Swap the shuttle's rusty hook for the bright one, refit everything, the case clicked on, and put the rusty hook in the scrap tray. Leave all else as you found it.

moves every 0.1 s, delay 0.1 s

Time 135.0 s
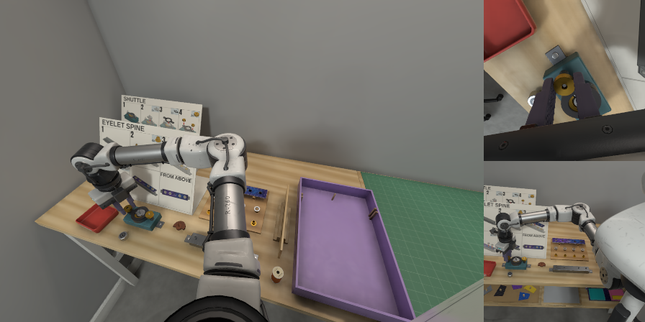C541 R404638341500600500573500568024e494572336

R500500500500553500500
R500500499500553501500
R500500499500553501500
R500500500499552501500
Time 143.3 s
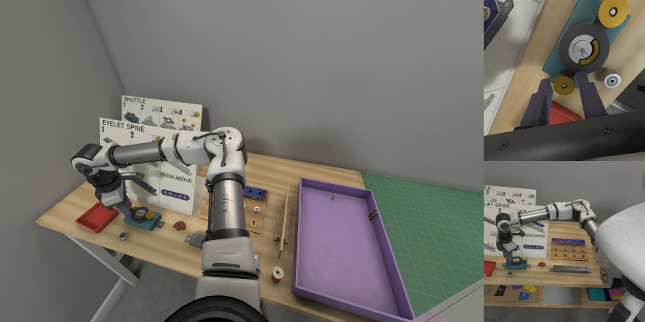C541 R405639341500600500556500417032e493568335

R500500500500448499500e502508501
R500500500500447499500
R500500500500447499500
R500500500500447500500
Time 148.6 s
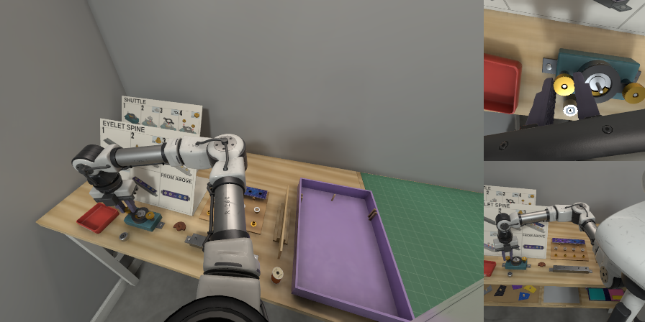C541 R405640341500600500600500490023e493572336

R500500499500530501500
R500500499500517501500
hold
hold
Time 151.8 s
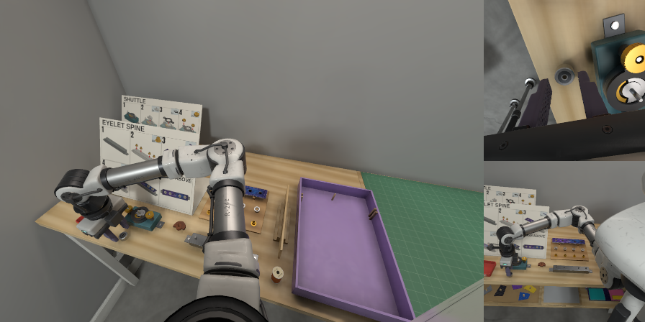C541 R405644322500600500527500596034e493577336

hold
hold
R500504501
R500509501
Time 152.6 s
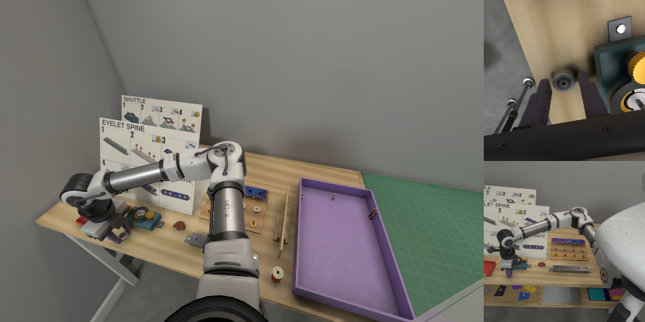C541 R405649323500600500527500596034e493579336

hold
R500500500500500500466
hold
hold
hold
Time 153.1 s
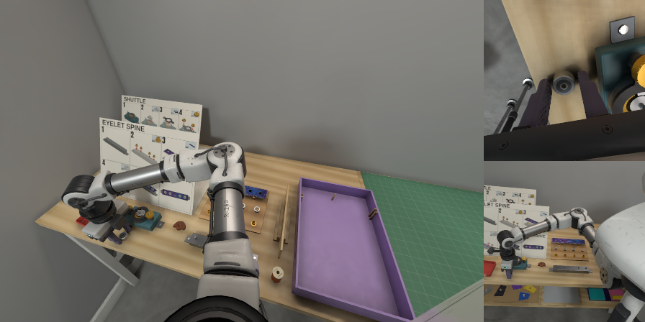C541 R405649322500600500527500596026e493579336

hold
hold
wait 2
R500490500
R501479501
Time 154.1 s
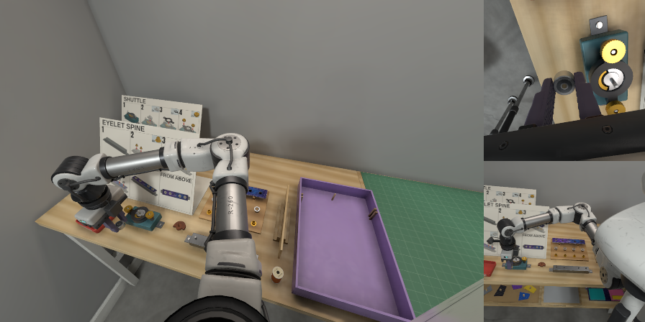C541 R408632328500600500527500596025e498570336

R521494532
R514509522
R506510511
R502504504
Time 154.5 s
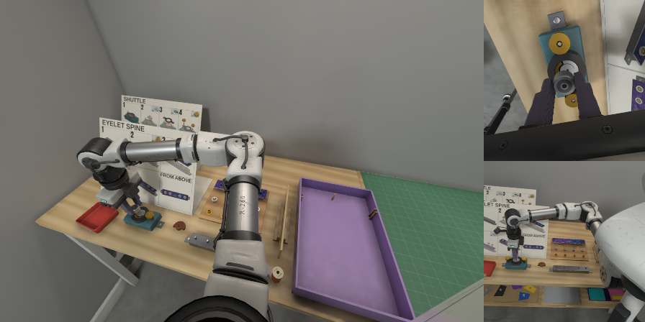C541 R415633338500600500527500596025e504571335

hold
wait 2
R500502500
R500504500
R500505500
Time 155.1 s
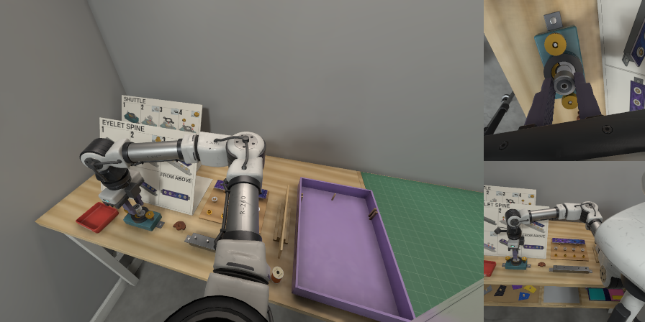C541 R415633338500600500527500596025e504571335

R500506500
R500506500
R500505500
R499505499
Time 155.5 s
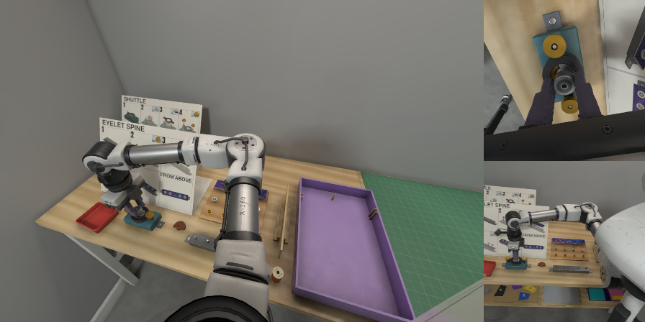C541 R415636338500600500527500596025e504573335

R500506499
R500506500
R500505501
hold
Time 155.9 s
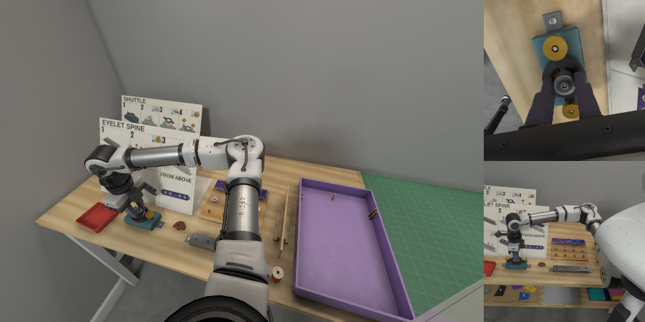C541 R415638338500600500527500596025e504574335

R500501500
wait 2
R500506500
R500511500e498510501
R500512500500500499500e499510501
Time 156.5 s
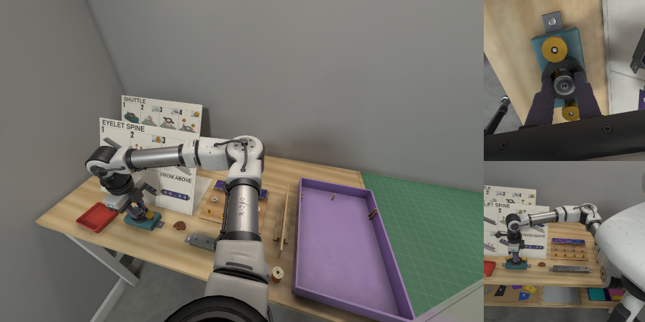C541 R415639338499600500527500596025e504575336

Re500505500
hold
hold
R500504500
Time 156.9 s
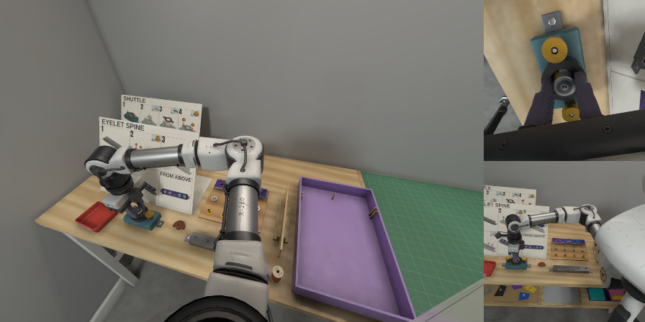C541 R415638338500600500527500596025e504574336

R500499500
R500498500
hold
hold
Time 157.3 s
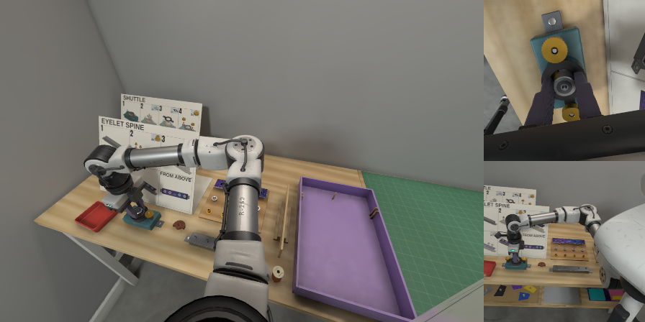C541 R415638338500600500527500596025e504574335

R500500500
hold
hold
hold
R500500500500500500510
R500500500500500500509
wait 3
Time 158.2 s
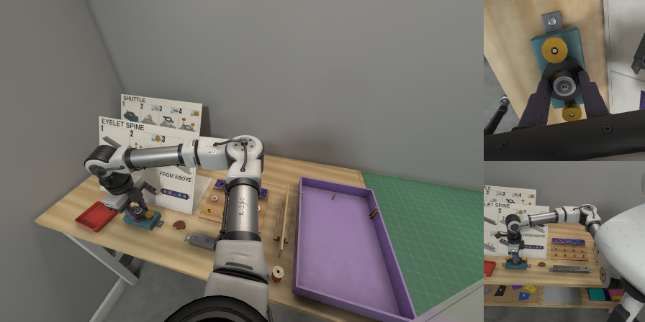C541 R415638338500600500527500596034e504574335

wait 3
R500491500
R502483500500500500494
R510482498
R519486495
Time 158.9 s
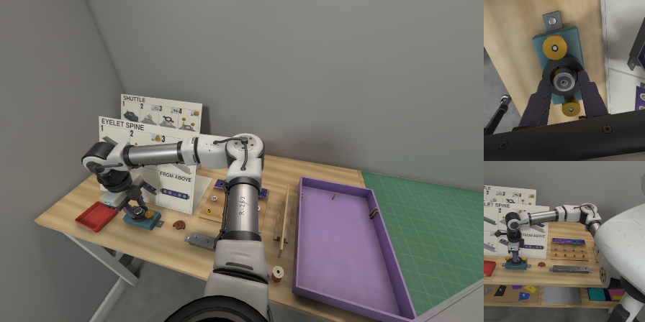C541 R416633338500600500527500596034e506571335

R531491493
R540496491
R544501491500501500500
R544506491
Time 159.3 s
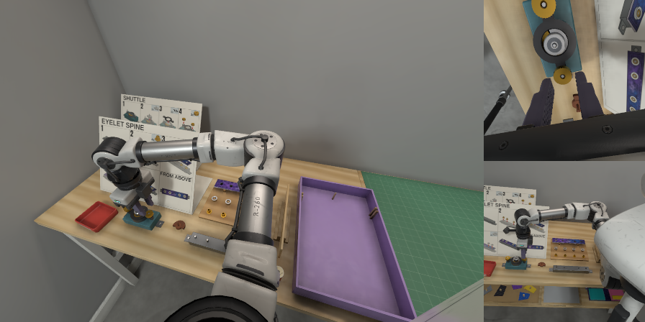C541 R430630335500600500527500596028e522569332

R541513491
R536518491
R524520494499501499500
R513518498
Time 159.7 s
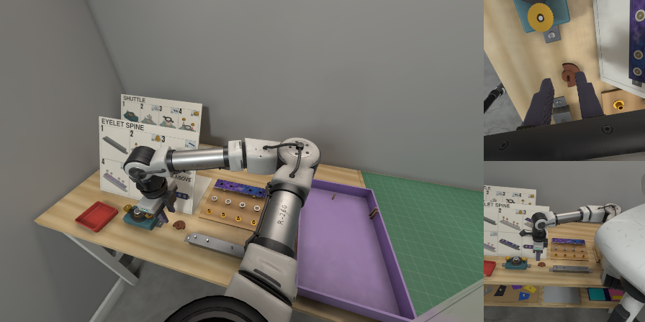C541 R446636331500600501528500596028e536572326

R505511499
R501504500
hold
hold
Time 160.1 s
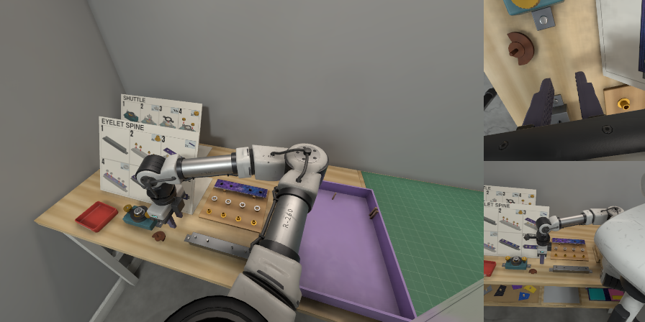C541 R448640331500600500529500596028e537573326

R492495495500501500500
R483490489500502500500
R472492481500503500500e473500512
R466499477500503500500e466501514
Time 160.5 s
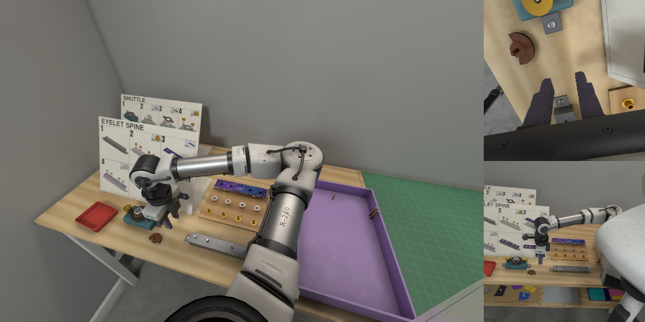C541 R443637327500600500531500595028e531572329

R471506480500503500500e469501511
R480508486500503500500e478504508
R490506493e489504504
Re497501501
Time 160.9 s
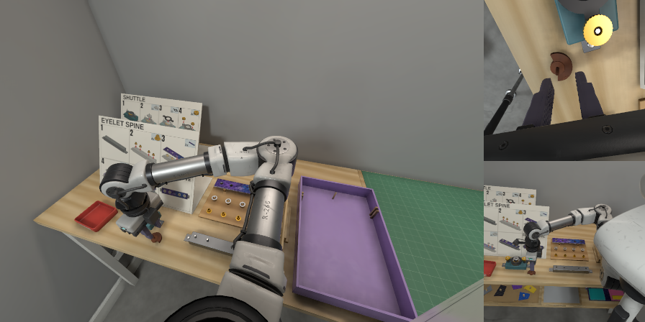C541 R432640320500600500535500594028e520573332

hold
hold
R499506499500500500494
R498513498
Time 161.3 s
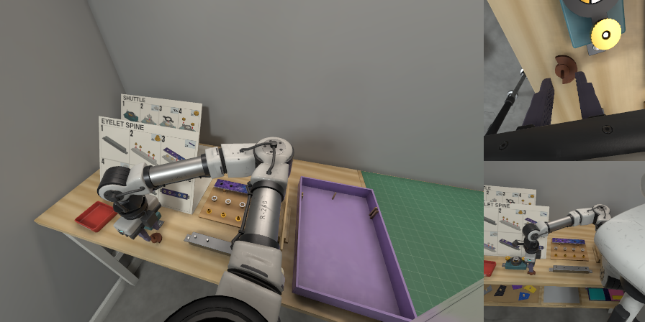C541 R432640320500600500535500594028e520573333

R499516499
R500515500
R500510500
R499504500501499501500
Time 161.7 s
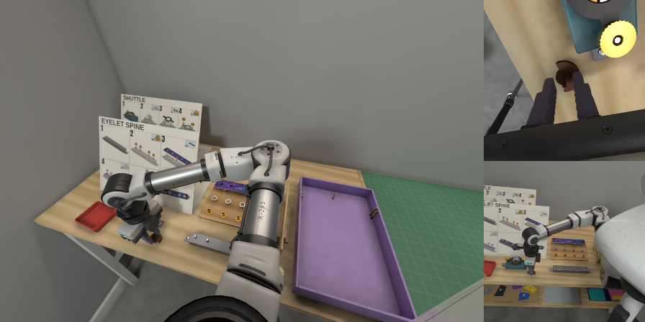C541 R432646319501600500535500594022e519576333

R500501500
R501500500500500500500
hold
R500500500500500500478
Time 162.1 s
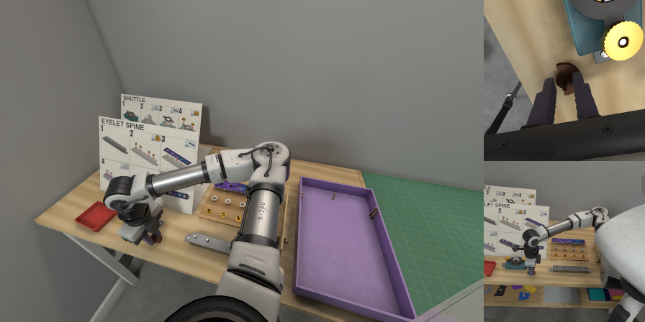C541 R432647319500600500534500594022e520576333

hold
hold
hold
hold
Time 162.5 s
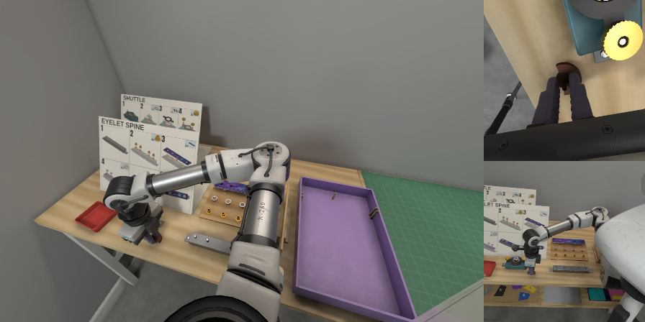C541 R432647319500600500534500594004e520576333

hold
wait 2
R500486500
R498471500
R490463503
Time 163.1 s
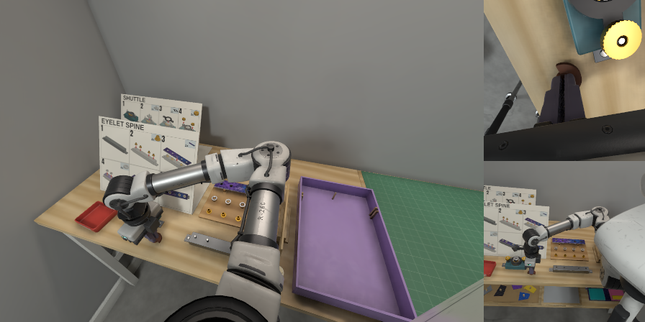C541 R432643319500600500534500594004e520573333

R480464507
R467471511
R457479514
R452486516
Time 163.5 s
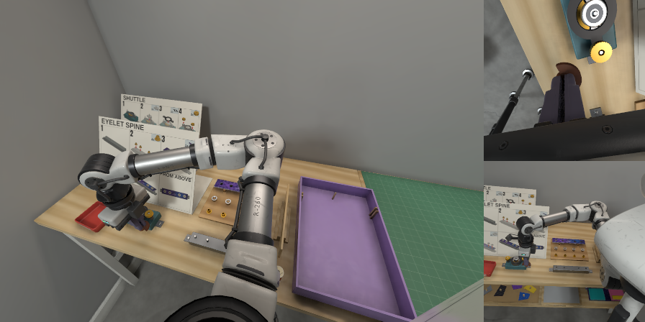C541 R421629323500600500534500594004e507567334

R451490517
R451495517
R450500517
R451505517
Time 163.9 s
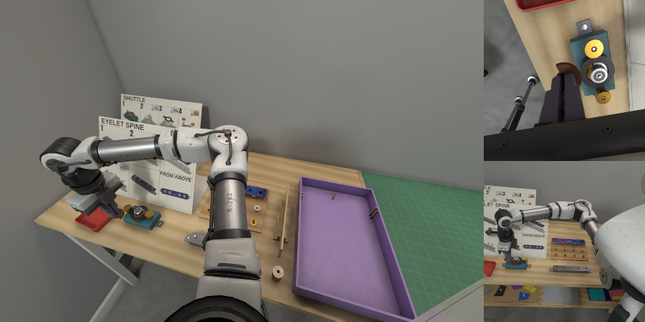C541 R400626330501600500534500594004e486567334

R451508518
R454514517
R458521515
R471524511
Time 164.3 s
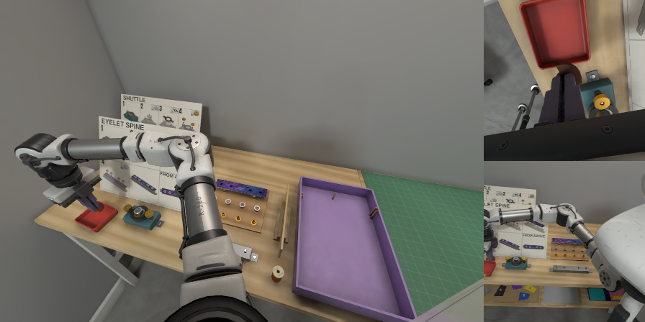C541 R380630337501600500534500594004e466571330

R485522507
R495514503
R499505501
hold
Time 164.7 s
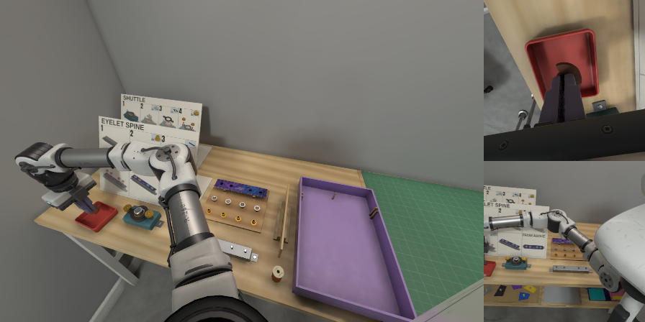C541 R374638340500600500534500594004e462575329

hold
R499506502
R499512503
R499518502
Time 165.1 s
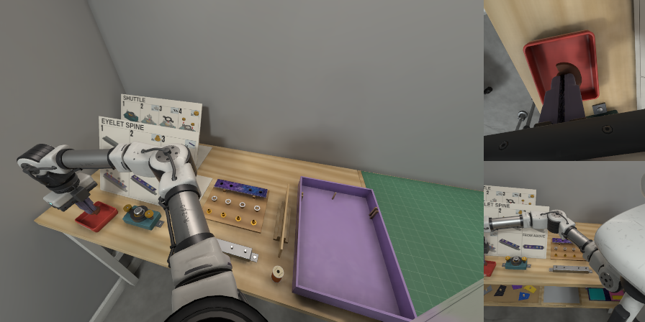C541 R373640340500600500534500594004e462576329

R499519501
R500513500
R500505500500500501520
hold
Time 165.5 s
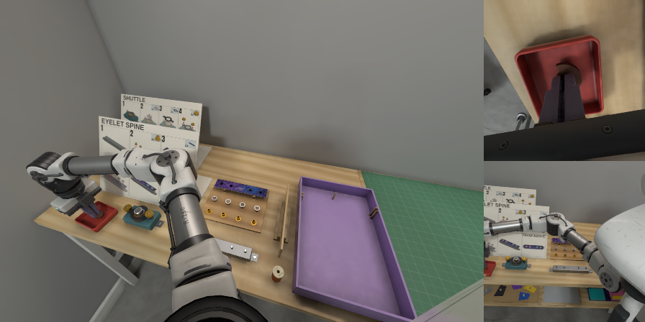C541 R373646341500600500534500594004e462579329

R500500500500500500500
hold
hold
hold
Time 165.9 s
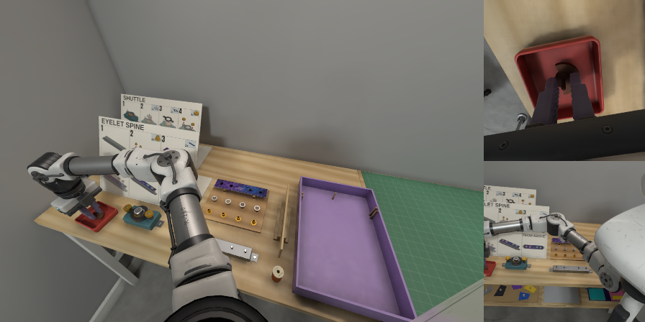C541 R373646341500600500534500594024e462579329

hold
hold
R500486500
R501472499500500500540
R505462496500500500540
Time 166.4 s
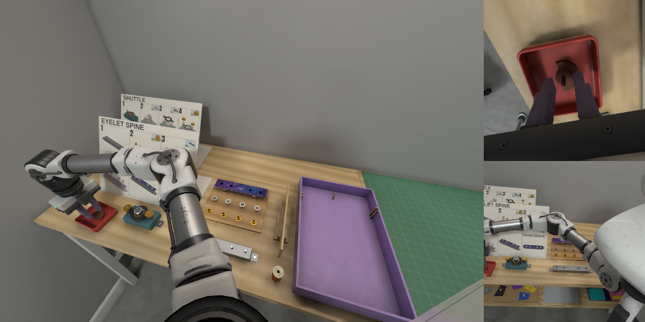C541 R373640340500600500534500594024e462576329

R511458491500500500540
R519459486500500500540e520481505
R525462480499500500540
R529468477499500500540
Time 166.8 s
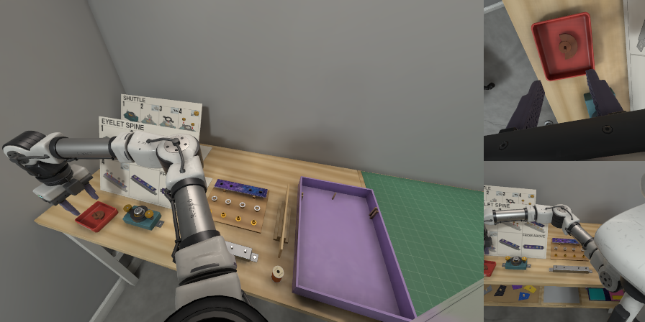C541 R381623335499600500534500594068e470567331

R531473476500500499540
R528481479500500499528
R521489484
R511496491
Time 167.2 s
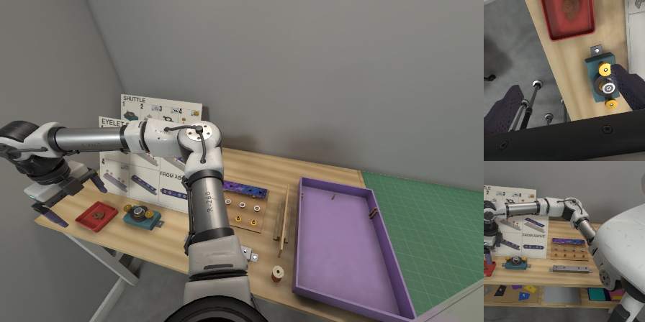C541 R392614326500600501534499594110e481562333

R504499497
hold
R500500500
hold
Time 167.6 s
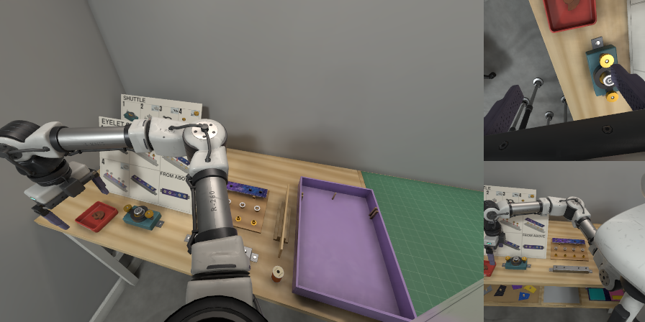C541 R393613325500600500534500594110e482561333

hold
hold
hold
hold
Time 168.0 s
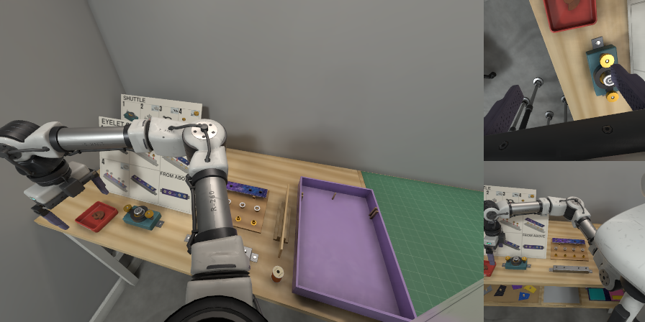C541 R393613325500600500534500594110e482561333

hold
hold
hold
hold
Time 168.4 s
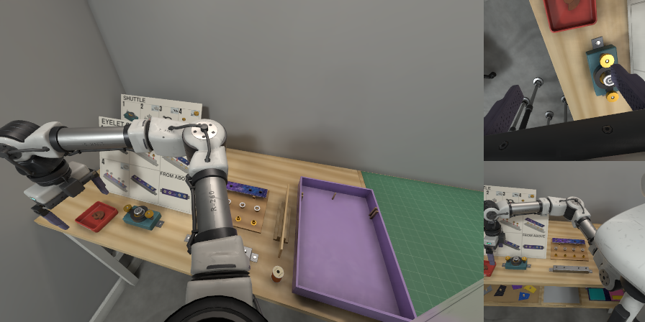C541 R393613325500600500534500594110e482561333

done
